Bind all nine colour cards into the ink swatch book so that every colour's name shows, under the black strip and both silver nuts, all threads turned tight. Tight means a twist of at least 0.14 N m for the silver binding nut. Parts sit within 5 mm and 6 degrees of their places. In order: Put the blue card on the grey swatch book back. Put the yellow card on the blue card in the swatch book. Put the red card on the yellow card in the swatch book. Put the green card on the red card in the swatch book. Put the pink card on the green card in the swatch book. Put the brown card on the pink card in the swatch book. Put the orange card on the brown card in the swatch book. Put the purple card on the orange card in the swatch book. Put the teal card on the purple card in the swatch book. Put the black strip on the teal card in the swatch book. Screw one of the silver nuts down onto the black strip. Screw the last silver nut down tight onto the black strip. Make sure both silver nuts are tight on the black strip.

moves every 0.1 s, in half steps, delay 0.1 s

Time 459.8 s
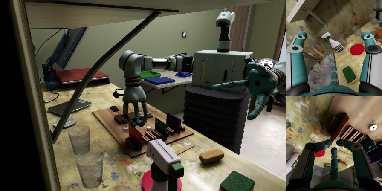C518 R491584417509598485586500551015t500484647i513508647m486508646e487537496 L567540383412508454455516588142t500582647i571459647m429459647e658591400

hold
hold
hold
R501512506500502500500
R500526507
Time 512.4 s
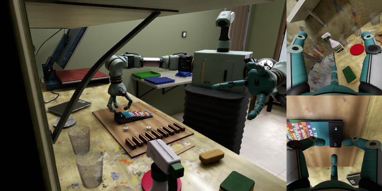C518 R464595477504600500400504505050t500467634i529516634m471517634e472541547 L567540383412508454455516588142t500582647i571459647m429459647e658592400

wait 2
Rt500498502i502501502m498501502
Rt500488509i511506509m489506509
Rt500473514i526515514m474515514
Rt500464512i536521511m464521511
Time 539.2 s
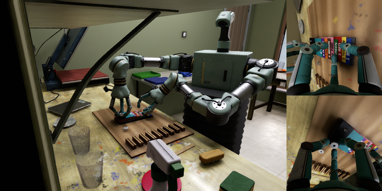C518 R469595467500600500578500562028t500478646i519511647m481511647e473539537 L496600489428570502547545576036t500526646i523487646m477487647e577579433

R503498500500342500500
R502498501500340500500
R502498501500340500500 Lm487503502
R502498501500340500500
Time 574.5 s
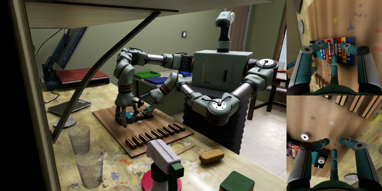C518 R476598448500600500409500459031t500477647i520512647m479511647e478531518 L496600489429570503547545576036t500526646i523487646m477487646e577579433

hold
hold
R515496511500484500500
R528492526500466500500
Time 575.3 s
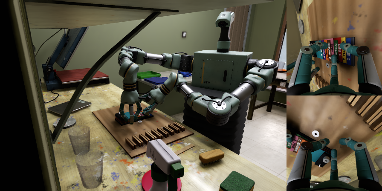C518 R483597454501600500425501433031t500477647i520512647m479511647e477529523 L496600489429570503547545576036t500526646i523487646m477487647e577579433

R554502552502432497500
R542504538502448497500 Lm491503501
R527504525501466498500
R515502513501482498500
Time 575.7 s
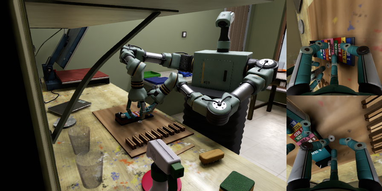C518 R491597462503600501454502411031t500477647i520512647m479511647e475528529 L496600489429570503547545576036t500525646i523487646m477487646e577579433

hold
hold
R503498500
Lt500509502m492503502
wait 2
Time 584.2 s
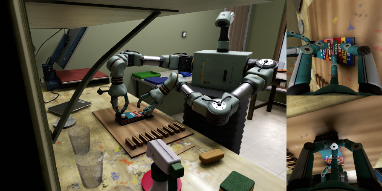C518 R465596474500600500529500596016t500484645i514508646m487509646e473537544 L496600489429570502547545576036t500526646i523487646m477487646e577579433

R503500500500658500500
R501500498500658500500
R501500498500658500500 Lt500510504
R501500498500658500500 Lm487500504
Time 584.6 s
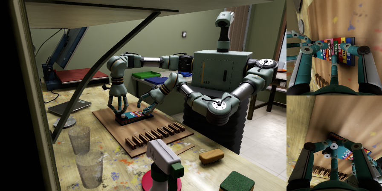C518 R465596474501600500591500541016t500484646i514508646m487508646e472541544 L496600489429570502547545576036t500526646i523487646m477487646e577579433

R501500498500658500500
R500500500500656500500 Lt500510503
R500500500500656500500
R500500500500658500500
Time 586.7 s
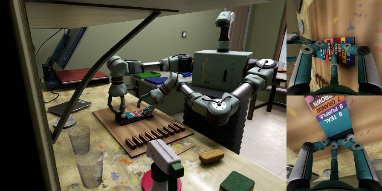C518 R465595474500600500466500406022t500480646i516509646m484509647e473552542 L496600489429570502547545576036t500526646i523487646m477487646e577579433

R503498500500352500500i502501500m498501500 Lt500511504m486501504
R501498498500344500500t500499500
R501498498500342500500
R500498500500340500500
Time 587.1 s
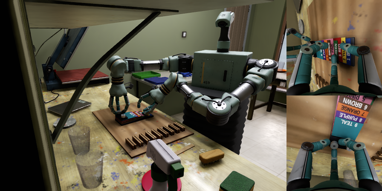C518 R465595474500600500537500407026t500479646i518511647m481511647e472548543 L496600489429570502547545576036t500525646i523487646m477487647e577579433

R502498501500340500500
R502498501500340500500 Lm486500503
R502498501500340500500
R503498500500340500500
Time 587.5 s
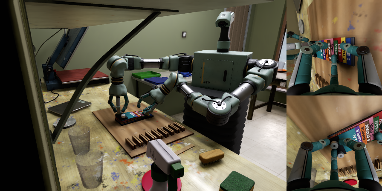C518 R465595474500600500595500469028t500478646i519511647m481511647e472544544 L496600489429570502547545576036t500525646i523487646m477487647e577579433

R501498498500340500500
R501498498500340500500
R500498500500340500500
R502498501500340500500
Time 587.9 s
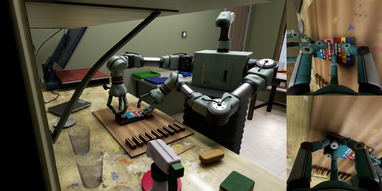C518 R465595474500600500585500553028t500478646i519511647m481511647e472540544 L496600489429570502547545576036t500525646i523487646m477487647e577579433

R502498501500340500500
R502498501500340500500 Lt500511503
R501498498500340500500
R500498500500340500500
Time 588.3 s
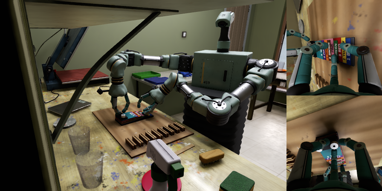C518 R465595474500600500514500599028t500478646i519511647m481511647e473536544 L496600489429570502547545576036t500525646i523487646m477487647e577579433

R501498498500340500500
R502498501500340500500
R503498500500340500500
R502498501500340500500 Lt500511502
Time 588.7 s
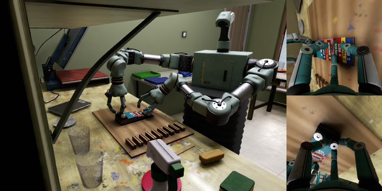C518 R465595474500600500433500574028t500478646i519511647m481511647e473533544 L496600489429570502547545576036t500525646i523487646m477487647e577579433

R503498500500340500500
R501498498500340500500 Lm485500502
R503498500500340500500 Lt500510503
R500498500500366500500
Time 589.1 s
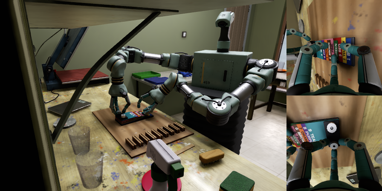C518 R465595474500600500400500496028t500478646i519511647m481511647e473530544 L496600489428570502546545576037t500526646i523487646m477486647e577579433

R502498501500414500500
R502498501500458500500
Lm486501503
hold
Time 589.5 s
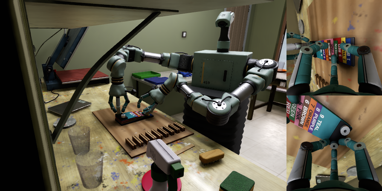C518 R465596474500600500419500442028t500478646i519511647m481511647e474529544 L496600489429570502547545576037t500526645i523487646m477486646e577579433

Lt500510504
Rt500503501i496498500m504498500 Lm486502503
R501496498500504500500t500504501m505497500
R501496498500508500500t500504500i496497500
R501496498500518500500t500506500i496497500m504498500
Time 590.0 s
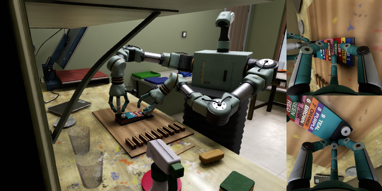C518 R465595474500600500420500440023t500480647i517510647m483510647e474529544 L496600489429570503547545576036t500525646i523487646m477486647e577579433

R502498501500534500500t500503498i497498498m504498498
R502498501500572500500t500506497i493496496m508496495 Lt500511503
R502498501500610500500t500507496i491496495m509494494 Lm486503502
R503498500500640500500
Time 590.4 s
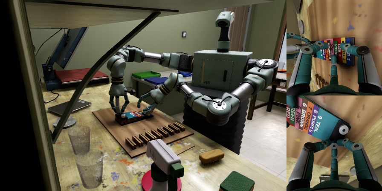C518 R465595474500600500411500454018t500482646i515508646m486509646e474529544 L496600489429570503547545576036t500525646i523487646m477486647e577579433

R503496500500652500500m507494496
R503496500500658500500t500507497i490496495m508493496 Lm486504502
R503496500500658500500t500508497i489496495m509492495
R502498501500660500500t500509496i487495494m511492494
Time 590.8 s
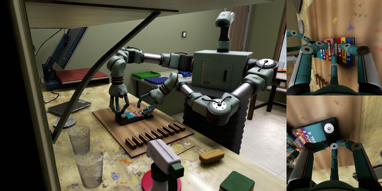C518 R465596474500600500405500530017t500483646i514507646m486509646e473532544 L496600489429570503547545576036t500525646i523487646m477486647e577579433

R502498501500660500500t500509496i487495493m512491493 Lt500511503
R502496501500660500500
R502496501500660500500
R503496500500658500500 Lm486505502
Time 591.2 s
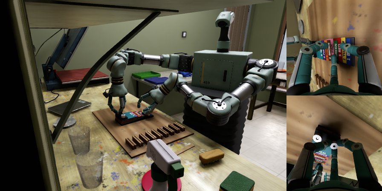C518 R465596474500600500462500592016t500483646i514507646m487508646e473535544 L496600489429570503547545576036t500525646i523487646m477486647e577579433

R503498500500658500500
R503496500500658500500
R503496500500660500500 Lt500511503
R501496498500660500500
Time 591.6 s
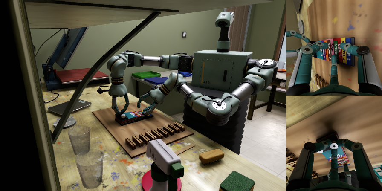C518 R465596474500600500546500589016t500483646i514507646m487508646e472538544 L496600489429570503547545576036t500525646i523487646m477486647e577579433

R501496498500660500500
R502498501500658500500
R502496501500658500500 Lm487506502
R502496501500658500500
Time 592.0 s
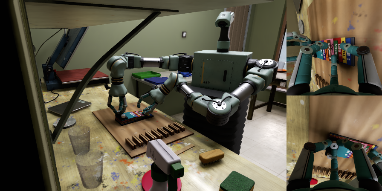C518 R465596474500600500597500522016t500484646i514507646m487508646e472542544 L496600489429570503547545576036t500525646i523487646m477486647e577579433

R501498498500660500500
R501498498500660500500 Lt500511503
R500498500500660500500
R502496501500660500500
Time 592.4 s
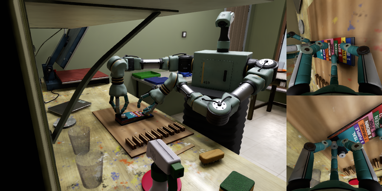C518 R465596474500600499580500440016t500483646i514507646m487508646e472546544 L496600489429570503547545576036t500526646i523487646m477486647e577579433

R502496501500660500500i487496493m511491493
R503496500500658500500
R501498498500650500500
R500496500500610500500
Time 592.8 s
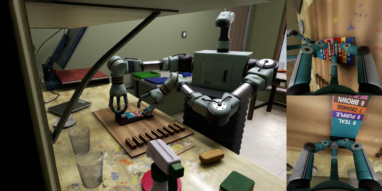C518 R465596474500600500506500400016t500484646i514508645m486508646e472550543 L496600489429570503547545576036t500526646i523487646m477486647e577579433

R500496500500564500500
Rt500506497i491498497m507494496 Lm487506502
hold
hold
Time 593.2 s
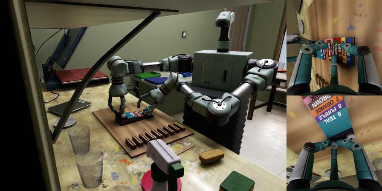C518 R465596474500600500459500409016t500483646i514508646m486508646e473553542 L496600489428570503547545576036t500526646i523487646m477486647e577579433

Lt500510503
Rt500503499i495499498m504497498
R502496501500498500500t500501500i500500499m501500500
R502496501500492500500t500499500i501501500m499501500
R502496501500482500500t500497500i502501500m498501500
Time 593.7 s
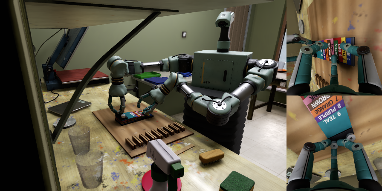C518 R465596474500600500459500409018t500482647i515508646m486508647e473552542 L496600489428570503547545576036t500526646i523487646m477487647e577579433

R501496498500454500500t500496500i503502500m497501500
R503498500500412500500m497501500
R503498500500374500500t500499500m497502500 Lm487507502
R502500501500352500500t500499500
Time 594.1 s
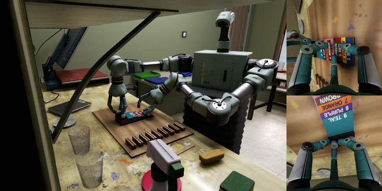C518 R465595474500600500486500401025t500478647i518510646m483510647e472551543 L496600489428570503547545576036t500526646i523487646m477487647e577579433

R501498498500344500500i501501500
R500498500500342500500
R500498500500340500500 Lt500509503
R502498501500340500500i501500500
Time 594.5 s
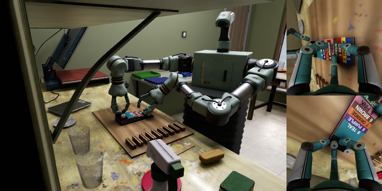C518 R465595474500600500565500424028t500478647i519511646m481511647e472547543 L496600489428570502547545576036t500526646i523487646m477487647e577579433

R502498501500340500500
R503498500500340500500
R503498500500340500500
R503498500500340500500
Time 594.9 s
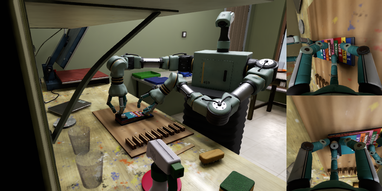C518 R465595474500600500600500501028t500478647i519511646m481511647e472542544 L496600489428570502547545576036t500526646i523487646m477487647e577579433

R500498500500340500500 Lm487507501
R500498500500342500500
R500498500500342500500
R503498500500340500500
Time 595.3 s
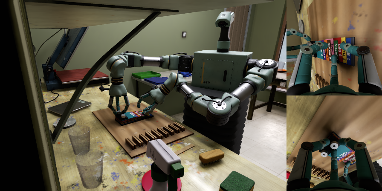C518 R465596474500600500563500577028t500478647i519511646m481511647e472539544 L496600489428570503547545576036t500526646i523487646m477487647e577579433

R503498500500340500500
R503498500500340500500
R502498501500340500500
R502498501500340500500
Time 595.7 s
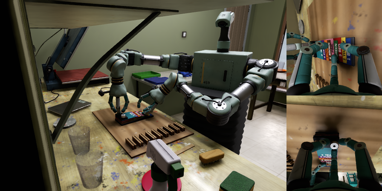C518 R465596474500600500482500598028t500478647i519511646m481511647e473535544 L496600489429570503547545576036t500526646i523487646m477487647e577579433

R502498501500340500500
R501498498498340499500 Lt500508502
R501498498500340500500
R501498498500340500500 Lm488507501
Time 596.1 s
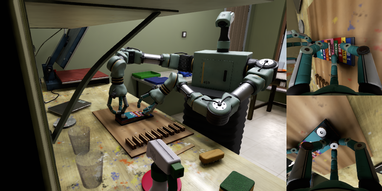C518 R465596474500600500413500549028t500478647i519511646m481511647e473532544 L496600489429570503547545576036t500526646i523487646m477487647e577579433

R502498501500340500500 Lt500508503
R502498501500340500500
R502498501500366500500
R503498500500414500500
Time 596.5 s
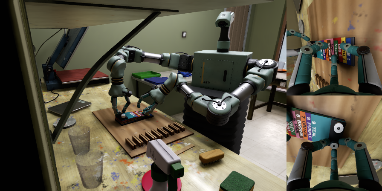C518 R465596474500600500406500465028t500478647i519511646m481511647e473530544 L496600489428570503547545576036t500526646i523487646m477486647e577579433

R503498500500458500500
hold
hold
Lm488508501
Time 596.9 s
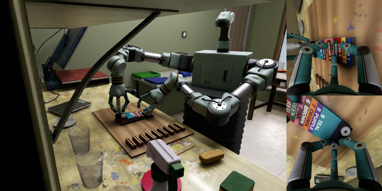C518 R465596474500600500420500441028t500478647i519511646m481511647e474529544 L496600489429570503547545576036t500526646i523487646m477486647e577579433

Rt500504500i497498500m503498500
R500496500500504500500t500505500i496498500m504498500
R500496500500508500500t500505500m504498500
R500496500500518500500t500505500i496498500m504498500
R503498500500534500500t500501500i496498500m504498500
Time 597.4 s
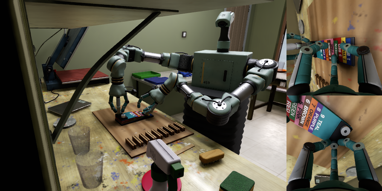C518 R465596474500600500419500442021t500482647i516509646m484509647e474529544 L496600489429570503547545576036t500526646i523487646m477486647e577579433

R503498500500572500500t500503498i497498498m504498498
R503498500500610500500t500506496i494496496m507495495
R503498500500640500500t500508496i492496495m509494494
R503498500500652500500m508494495
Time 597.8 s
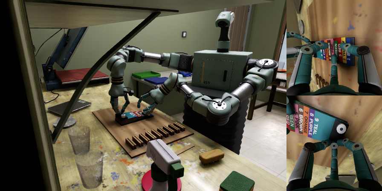C518 R465596474500600500405500470017t500483646i515508646m486509646e474530544 L496600489429570503547545576036t500526646i523487646m477486647e577579433

R501496498500658500500i492496496m508494496 Lt500509503
R500496500500658500500t500508497i490495496m509493495
R500496500500658500500t500509496i489495495m511492494
R500498500500658500500t500510495i489494494m512491493
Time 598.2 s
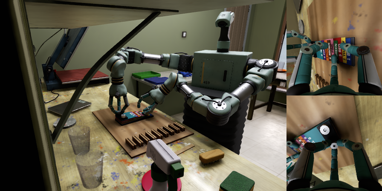C518 R465596474500600500414500551016t500484646i514508645m486509646e473532544 L496600489429570503547545576036t500526646i523487646m477486647e577579433

R501498498500660500500m512492493 Lm489508501
R500498500500660500500
R502496501500660500500
R502496501500658500500
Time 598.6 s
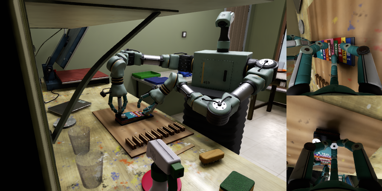C518 R465596474500600500483500599016t500484646i514508645m486508646e473536544 L496600489428570503547545576036t500526646i523487646m477487647e577579433

R500496500500658500500
R500496500502658501500
R500498500502660501500
R503496500502660501500
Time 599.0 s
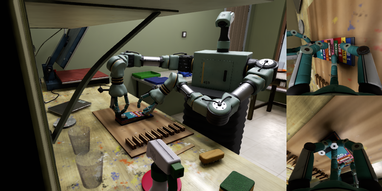C518 R465596474500600500564500577016t500484646i514508645m486508646e472539544 L496600489429570503547545576036t500526646i523487646m477487647e577579433

R503498500500660500500
R503496500500658500500
R502496501500658500500
R502496501500658500500
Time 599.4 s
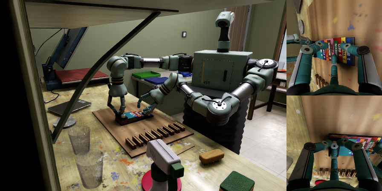C518 R465596474500600500600500501016t500484646i514508646m486508646e472543544 L496600489429570503547545576036t500526646i523487646m477487647e577579433

R502496501500660500500 Lm489509501
R503498500500660500500
R503496500500660500500
R503496500500658500500
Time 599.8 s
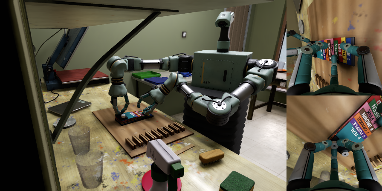C518 R465596474500600500565500424016t500484646i514508646m486508646e472547544 L496600489429570503547545576036t500526646i523487646m477487647e577579433

R503496500500658500500
R503498500500650500500
R503496500500610500500
R503496500500564500500
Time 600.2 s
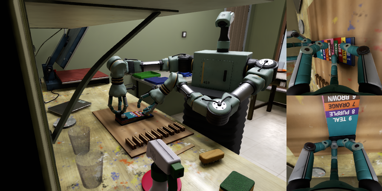C518 R465596474500600500485500401016t500484646i514508646m486508646e472551543 L496600489429570503547545576036t500526646i523487646m477487647e577579433

Rt500506498i493496496m507494496
Lm489509501
Lm490509502
hold
